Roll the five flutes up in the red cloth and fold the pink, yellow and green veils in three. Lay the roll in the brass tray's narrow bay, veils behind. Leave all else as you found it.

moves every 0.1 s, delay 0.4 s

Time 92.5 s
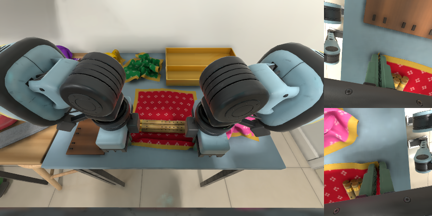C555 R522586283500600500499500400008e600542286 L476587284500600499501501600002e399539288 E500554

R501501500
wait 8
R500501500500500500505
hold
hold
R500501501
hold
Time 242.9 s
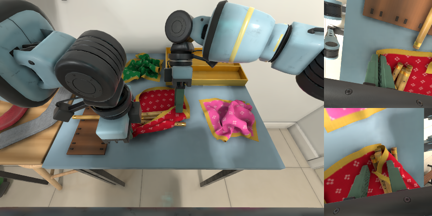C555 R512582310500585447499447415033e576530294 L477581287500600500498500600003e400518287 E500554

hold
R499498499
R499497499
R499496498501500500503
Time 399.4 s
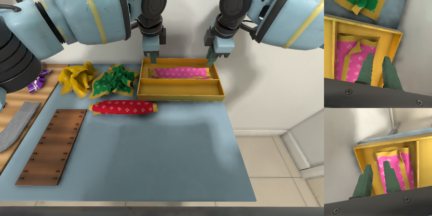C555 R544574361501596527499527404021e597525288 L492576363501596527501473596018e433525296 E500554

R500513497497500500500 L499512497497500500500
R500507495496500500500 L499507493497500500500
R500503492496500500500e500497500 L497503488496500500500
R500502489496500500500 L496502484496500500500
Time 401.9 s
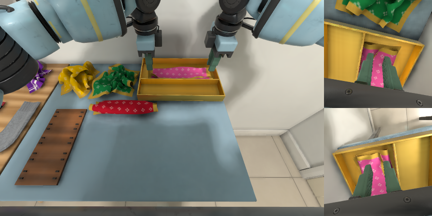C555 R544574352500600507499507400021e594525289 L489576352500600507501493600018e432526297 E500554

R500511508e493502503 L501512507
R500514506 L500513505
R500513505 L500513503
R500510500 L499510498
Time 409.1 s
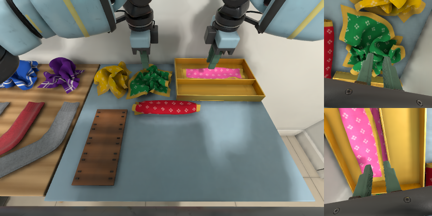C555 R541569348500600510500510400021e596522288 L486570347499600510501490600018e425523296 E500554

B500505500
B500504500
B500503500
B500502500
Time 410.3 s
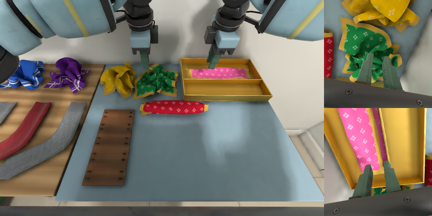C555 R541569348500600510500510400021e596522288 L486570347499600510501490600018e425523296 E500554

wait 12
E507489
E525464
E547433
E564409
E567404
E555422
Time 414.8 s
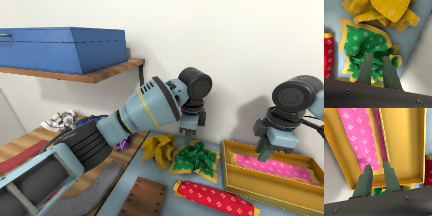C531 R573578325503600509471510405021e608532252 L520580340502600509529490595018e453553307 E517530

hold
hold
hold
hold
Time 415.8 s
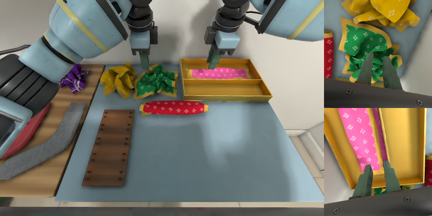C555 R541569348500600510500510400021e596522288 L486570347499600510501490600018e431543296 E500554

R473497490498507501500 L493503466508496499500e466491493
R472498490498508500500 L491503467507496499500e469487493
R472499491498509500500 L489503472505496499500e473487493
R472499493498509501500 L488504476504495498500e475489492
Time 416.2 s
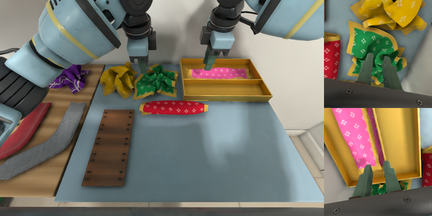C555 R536568346500600508495508400021e594522289 L485570340500599516499484599018e423544295 E500554

R470501493499510501500 L486504479503494498500e475488491
R468503493499511501500 L484504481503494497500e476489490
R466504493498512500500 L482504481503493497500e476496489
R464504493498513500500 L481504482502491497500
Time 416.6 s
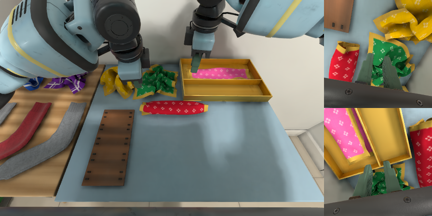C555 R524567341501600505483505402021e586521291 L481572326500596527493473596018e409540292 E500554

R464504493498514501500 L480504483502491497500
R466505494499514501500 L480504485502491497500
R469505494499513500500 L482504486502492497500
R472505494499511500509 L484503488502493498513
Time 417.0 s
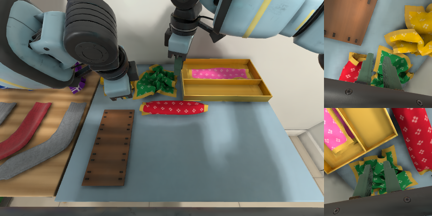C555 R511568339500600503467503406021e575521294 L474573318501594533482468593018e398536288 E500554

R477504495499509500500e479499499 L486502492501494498500
R483503497499507501500 L489502495501495498500
R490502499500504501500 L494501497500497499500
hold
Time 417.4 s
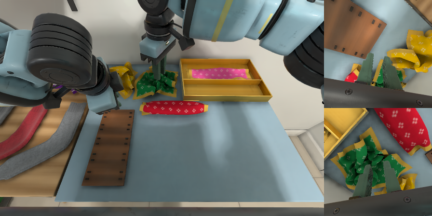C555 R494570335501600501446501416021e560522295 L465575310501593536467466588018e388539282 E500554

L500500500
R501500500500500500500
hold
hold
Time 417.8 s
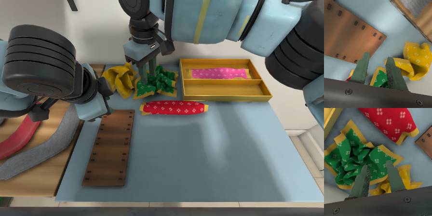C555 R488571334500600500439500420030e556522295 L461576308501593538461466586031e385539279 E500554

B500500505
B500500519
B500500535
R499500499 B500500543
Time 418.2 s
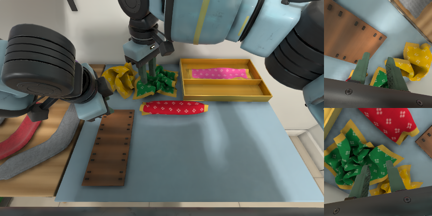C555 R488571334500600500439500421030e556522295 L461576308501593537461466586031e385539279 E500554

B500500539
B500500523
hold
hold
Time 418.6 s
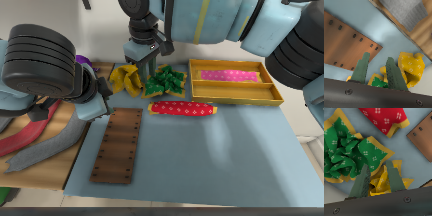C555 R488571334500600500439500420030e556522295 L461576308500593537461466586031e385539279 E500554

hold
hold
R499501500500501500500
R498504499500505500500
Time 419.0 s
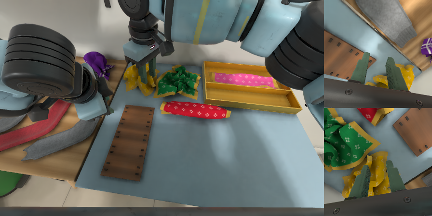C555 R488571334500600500439500421030e555522295 L461576308501593537462466586031e385539279 E500554

R496507497500510500500
R495511496500513500500
R494513497500512500500
R496515498500509500500
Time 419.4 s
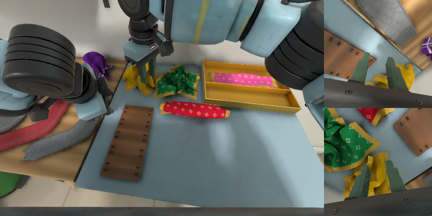C555 R488572334500600500438500421030e556522295 L461576308501593537461466586031e385539279 E500554

R498515499500505500500
R500516500
R500514500
R500509500
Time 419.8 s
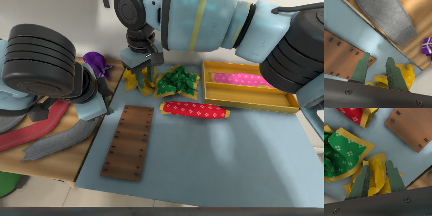C555 R486577333500600500426500433030e554524295 L461576308501593537461466586031e385539279 E500554

hold
hold
hold
R502504501
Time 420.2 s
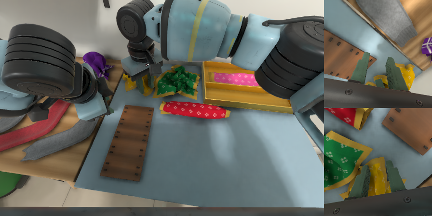C555 R486583333500600500424500435030e554528295 L461576308501593537462466586031e385539279 E500554

R503508502499500500500
R502511502
R500510501
R500506500
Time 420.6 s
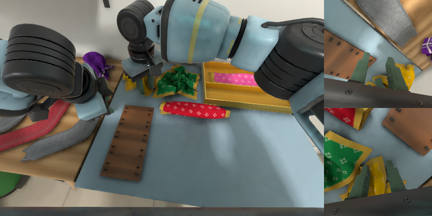C555 R486584333500600500424500435030e555529295 L461576308501593537462466586031e385539279 E500554

hold
hold
R500501500
R500502500
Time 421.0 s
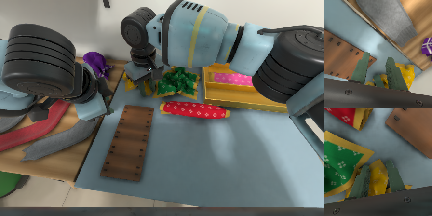C555 R486588333500600499424500435030e555531295 L461576308501593537461466586031e385539279 E500554

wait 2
R500503500500501500491
R501503501
R503502502
hold
R501503501499500500494
R501503501
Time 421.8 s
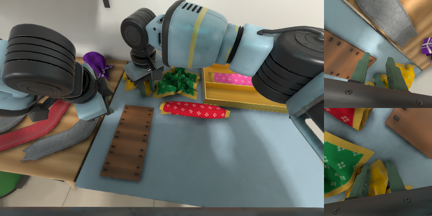C555 R487588333500600500423500436023e555531296 L461576308501593537461466586031e385539280 E500554

R501503501
hold
R501502501500500500500
hold
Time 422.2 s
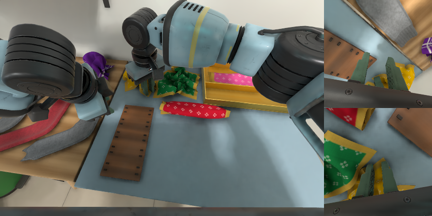C555 R487588334500600500423500436015e555531296 L461576308501593537461466586031e385539280 E500554

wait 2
R500499500501497500500
R500497500501493500500
R500497499501489499500
R499498498501487499500
R498499498501486499500
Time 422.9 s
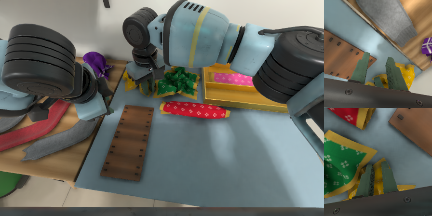C555 R487588334500600500424500435015e555531296 L461576308501593537461466586031e385539279 E500554

R499500499501487499514
R499500499501490499500
R500501499501494499500
R500505500
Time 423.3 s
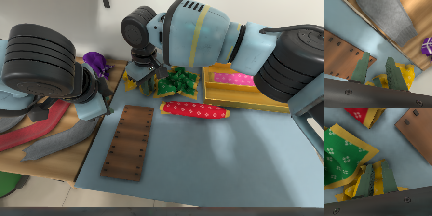C555 R487587334501600502435502424015e555531295 L461576308501593537461466586031e385539279 E500554

R500507500500499500500
R500506500
hold
hold
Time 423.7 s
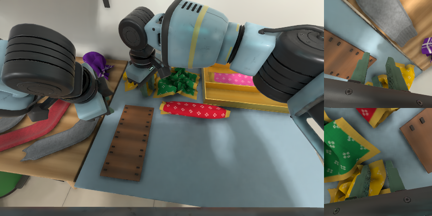C555 R487587333502600503446504416029e555531295 L461576308501593537462466586031e385539279 E500554

hold
R500503500499500501500
R500503500498500501500
R500504500
R500504501499500500493
R501504502
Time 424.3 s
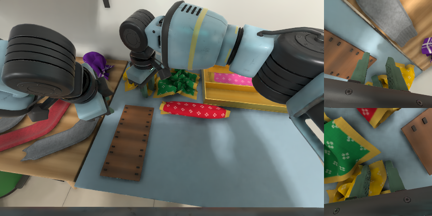C555 R487588333502600503446504416029e555531296 L461576308501593537462466586031e385539280 E500554

R502504503
hold
R501503501500501500493
R502503503
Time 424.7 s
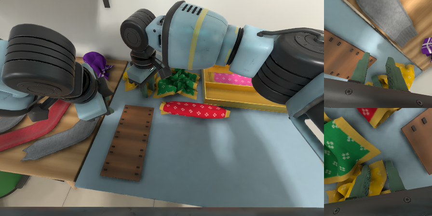C555 R487588334501600502447502416029e555532296 L461576308501593537462466586031e385539280 E500554

hold
R501504501
hold
hold
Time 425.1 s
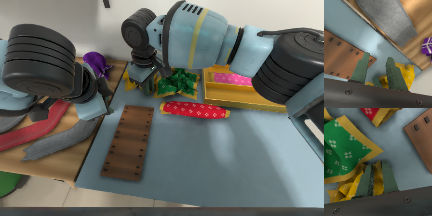C555 R488588334501600502446502416015e555532296 L461576308501593537462466586031e385539280 E500554

R501504502500500500493
R502503503500500500493
R503503503499500500493
R501503501499500500495
hold
R500502500
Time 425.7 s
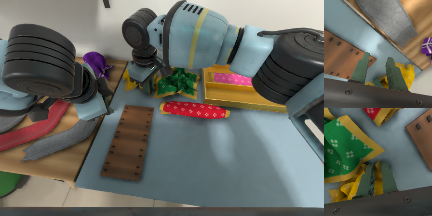C555 R488588335501600502446503416009e555532296 L461576308501593537462466586031e385539280 E500554

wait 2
R502495499500499500500 L501501505499500498500
R503488498501498500500 L501502509498499497500
R505483497501497501500 L501503512498498497500
R507484496501496501500 L502504514498499497500
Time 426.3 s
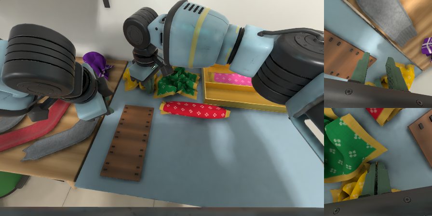C555 R488588336501600502446502416002e555532296 L461576308501593537461466586031e385539279 E500554

R510488495501496500500 L504504515497499498500
R512491495502495499500 L504504515496498499500
R515493494502494499500 L504505516496498500500
R518494493502493500500 L505505516497499500500
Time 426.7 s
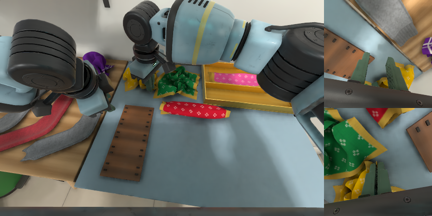C555 R489583335501600503449503414002e558530296 L461576311503594535459469586031e385540279 E500554

R518496493502492500500 L505505516496499500500
R518497494501493499500e519494498 L505505517496499500500
R515498495501494499500 L504505517495499500500
R513498495502494499500 L505505517494499500500
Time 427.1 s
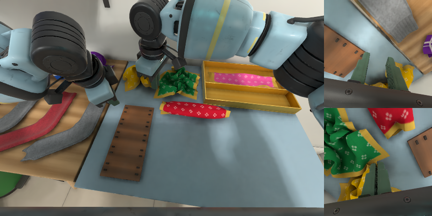C555 R495579332501600506456505411002e565527296 L463578318504595530457475586031e388541281 E500554

R512499495502494499500 L506505518493500501500
R511499495502494499500 L506505519492500501500
R509499496502495499500 L505505519492500501500
R508500497502495499500 L505505518492500501500
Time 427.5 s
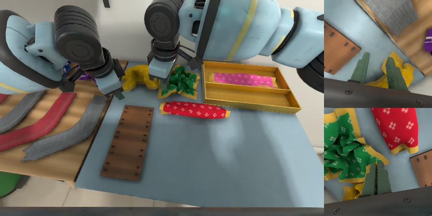C555 R502578330501600508465508407002e574526295 L465581325503597524456480587031e393542284 E500554

R506500497501496499500 L505504515493500501500
R505500498501497499500 L504503511494500501500
R503500499 L502501506
hold
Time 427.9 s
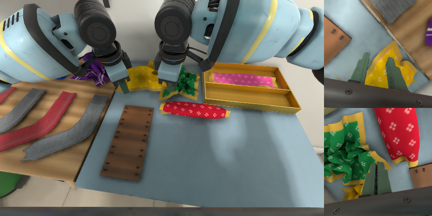C555 R507577328501599512473512404002e579525294 L467583333502599512455490589031e401542289 E500554

hold
hold
L497501500500505500500
L494501499500509500500e494497498
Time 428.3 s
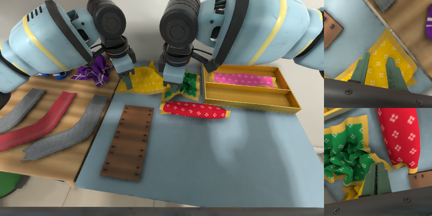C555 R509577327502599514478514403002e581525293 L469584338500600503456497590031e407542291 E500554

L492501498499512500500
L491501498499515500500
R500500500 L490503498499517501500
L490502498499517501500
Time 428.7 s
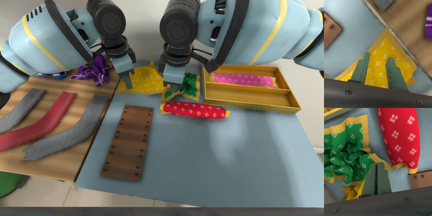C555 R509577327502599514478514403002e581525293 L469584338500600503458497591031e407542291 E500554

L490502498499516500500
L490502498500515500500
L491502498500514500500
L493501499499511501500
